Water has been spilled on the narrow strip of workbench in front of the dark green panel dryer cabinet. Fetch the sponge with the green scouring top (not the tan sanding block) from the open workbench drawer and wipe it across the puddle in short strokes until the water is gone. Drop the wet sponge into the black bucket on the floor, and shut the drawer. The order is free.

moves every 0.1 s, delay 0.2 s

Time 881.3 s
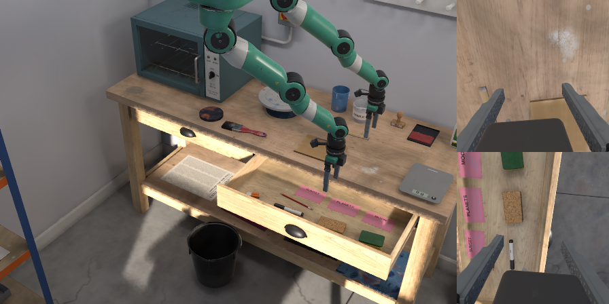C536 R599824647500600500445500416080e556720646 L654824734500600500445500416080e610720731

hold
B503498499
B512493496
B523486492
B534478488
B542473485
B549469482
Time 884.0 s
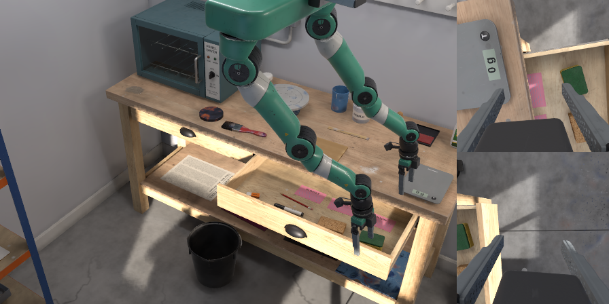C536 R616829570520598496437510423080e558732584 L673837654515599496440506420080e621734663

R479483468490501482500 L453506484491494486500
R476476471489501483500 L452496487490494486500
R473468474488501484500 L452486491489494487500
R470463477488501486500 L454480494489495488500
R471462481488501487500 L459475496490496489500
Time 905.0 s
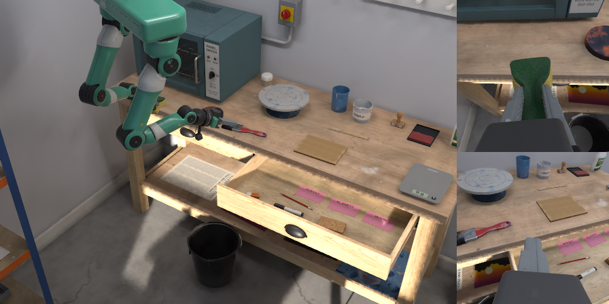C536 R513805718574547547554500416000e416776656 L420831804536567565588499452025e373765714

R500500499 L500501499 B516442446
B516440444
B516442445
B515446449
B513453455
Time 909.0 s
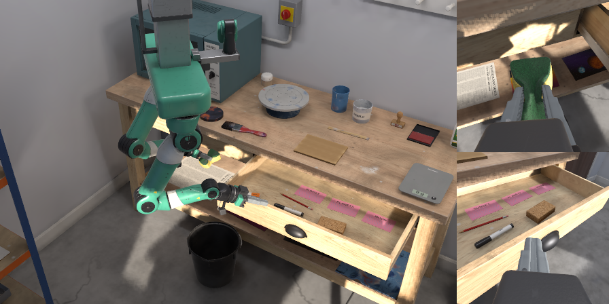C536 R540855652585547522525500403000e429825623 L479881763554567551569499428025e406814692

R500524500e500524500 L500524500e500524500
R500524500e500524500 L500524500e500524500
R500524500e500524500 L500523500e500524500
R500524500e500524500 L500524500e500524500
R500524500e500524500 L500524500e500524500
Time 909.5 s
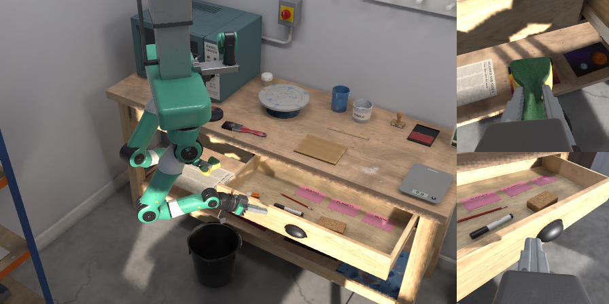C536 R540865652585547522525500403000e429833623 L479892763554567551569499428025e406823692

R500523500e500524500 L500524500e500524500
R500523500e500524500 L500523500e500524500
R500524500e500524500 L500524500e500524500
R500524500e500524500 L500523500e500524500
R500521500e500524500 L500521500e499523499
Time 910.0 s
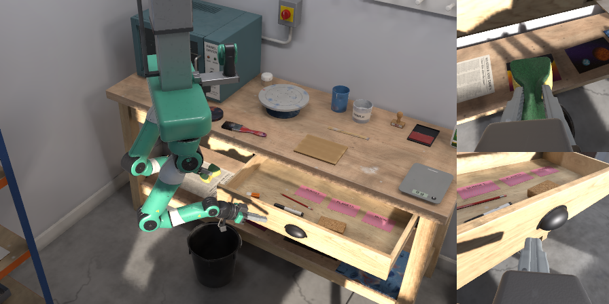C536 R540876652585547522525500403000e429845623 L479903763554567551569499428025e406834692

R500516500e500523500 L500516500e499521498
R500512500e500517500 L500511500e499515499
R500507500e500509500 L500507500e500508499
R500503500
hold
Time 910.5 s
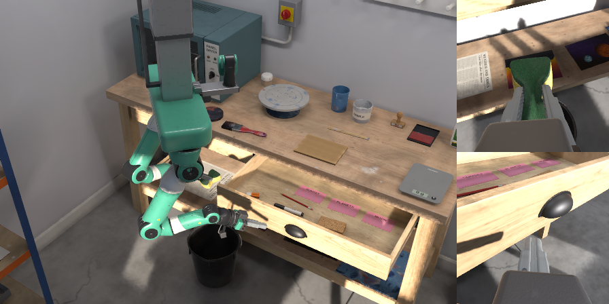C536 R540884652585547522525500403000e429855623 L479910763554567551569499428025e406844692

hold
hold
L501510499498501501500
L503522498497502503500
L504538497495503505500
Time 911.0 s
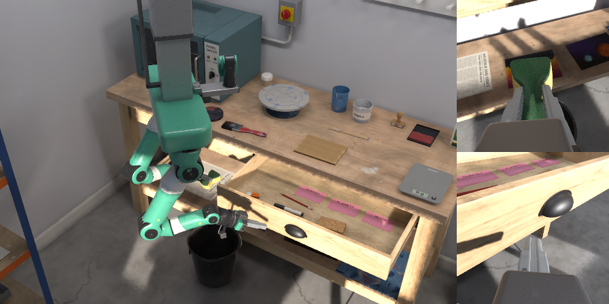C536 R540884652585547522525500403000e429856623 L478911763554567551569499428025e406844692

L504550497494503507500
L504559497492503509500
L504562497491503510500
L504563497491503511500
L503564497491503511500
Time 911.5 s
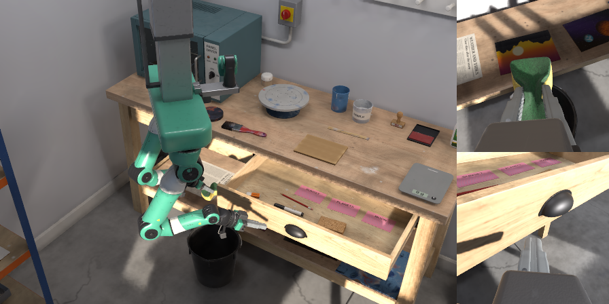C536 R540885652585547522525500403000e429856623 L481935762549577541566499424025e412854702

L502564497490503513500
L501563497489502514500
L500562497487501516500
L499558498487501517500
L497548497487501516500
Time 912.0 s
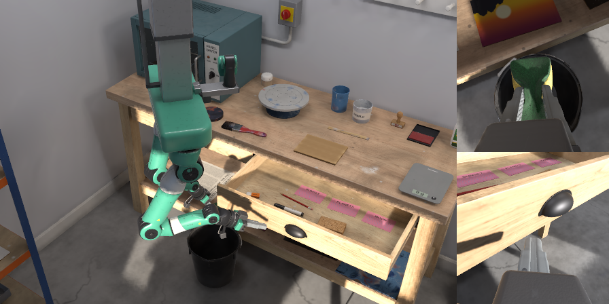C536 R540885652585547522525500403000e429856623 L482964761533591526563499422025e428864718

L496537497489500515500
L495524497491500512500
L495514498494500509540
L496506498496500505540
L498503498498500503540
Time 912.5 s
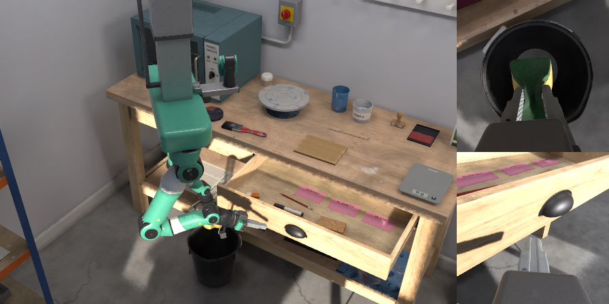C536 R541885652585547522525500403000e429856623 L481980760515598511562500422025e446867732

L499501499499500501540
hold
hold
hold
hold
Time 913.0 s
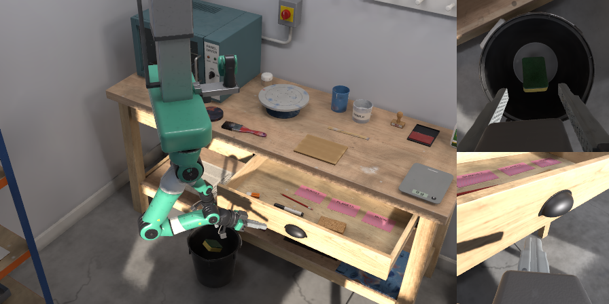C536 R540885652585547522525500403000e429856623 L480981760511599509562500422077e450866735

hold
hold
hold
hold
R504500507500498500500
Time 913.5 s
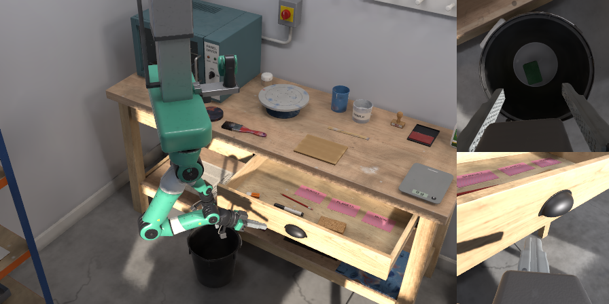C536 R540885652585547522525500403000e429856623 L480981759511599509562500422080e450866735

R508500513500496499500
R512500518500495499500
R512500518500495499500
R512500519500495499500
R513500520501495499500
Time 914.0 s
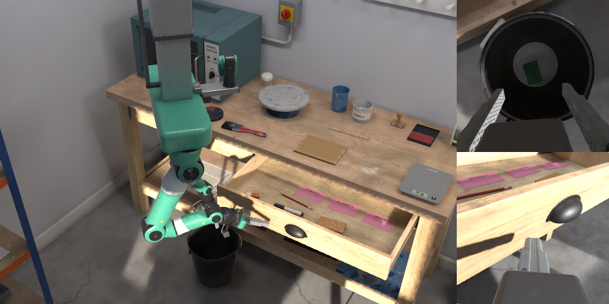C536 R544885657585547526529500404000e432858623 L480981759511599509562500422080e450867735

R514500522501494499500
R516499524501494498500
R521499532501493498500
R525499539501493498500
R528499544501492498500
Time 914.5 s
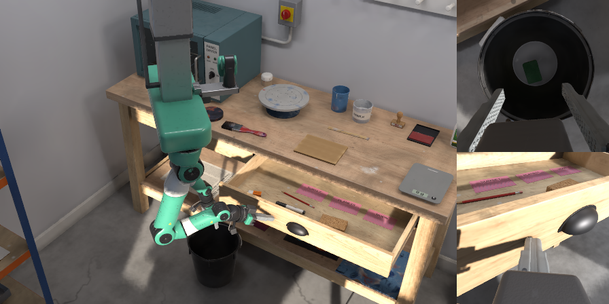C536 R549885666583545533537500407000e441862623 L480981759511599509562500422080e450866735

R530499547502492497500
R531499549502492497500
R532500550502492497500
R532500550502493497500
R531500550502494497500
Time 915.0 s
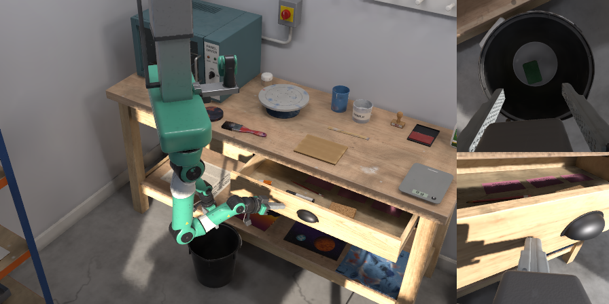C536 R563885686580541544548500412000e459866629 L480981759511599509562500422080e450867735

R531499549502494498500
R531499549501494498500
R531499549502495497500
R531499548502496497500
R528499544502496498500
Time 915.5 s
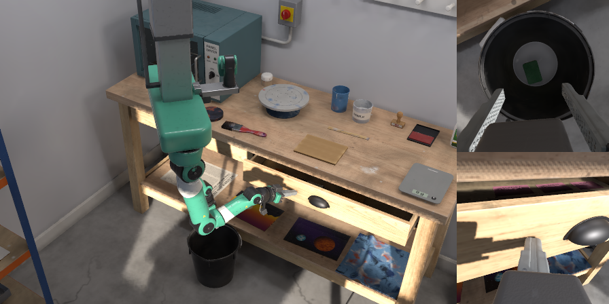C536 R579885711577536553557500418000e481865643 L480981759511599509562500422080e450867735

R525499539501497498500
R520500531501498499500
R515500524501498499500
R511500517
R507500511
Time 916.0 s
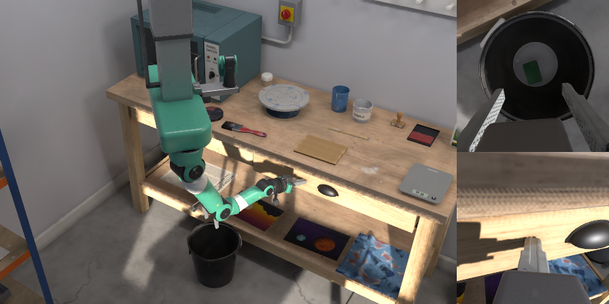C536 R589885726575533557561500420000e493859653 L480981759511599509562500422080e450867735

R504500506
R500501501
R495500492
R489500483499501501540
R481501470499502501540
